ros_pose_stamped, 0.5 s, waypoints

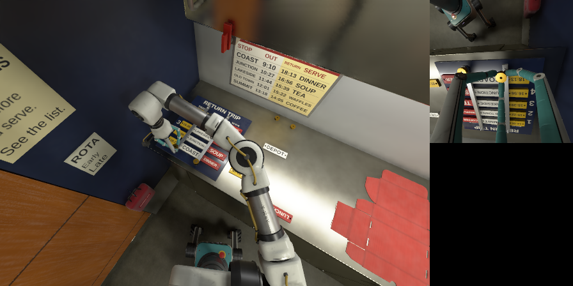R 552 231 74, 1 -13 -99, 86 51 -6, 23, tips 0 -17 199, 15 8 199, -16 9 199. Base. Camera 216 7 819, 45 5 -89, 10 -99 0
pose: {position: {x: 0.5518, y: 0.2306, z: 0.0740}, orientation: {x: 0.491, y: 0.869, z: -0.055, w: 0.035}}
gripper: {position: 0.0226}
thumb: {thumb_x: 0.0000, thumb_y: -0.0175, thumb_z: 0.1992}
index: {index_x: 0.0152, index_y: 0.0085, index_z: 0.1990}
middle: {middle_x: -0.0156, middle_y: 0.0094, middle_z: 0.1992}
base: {forward: 0.0000, left: 0.0000, turn_left: 0.000}

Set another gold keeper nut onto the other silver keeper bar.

pose: {position: {x: 0.5510, y: 0.2379, z: 0.0684}, orientation: {x: 0.463, y: 0.884, z: -0.055, w: 0.034}}
gripper: {position: 0.0078}
thumb: {thumb_x: 0.0000, thumb_y: -0.0122, thumb_z: 0.1979}
index: {index_x: 0.0075, index_y: 0.0044, index_z: 0.1965}
middle: {middle_x: -0.0069, middle_y: 0.0044, middle_z: 0.1963}
base: {forward: -0.0001, left: -0.0001, turn_left: 0.000}
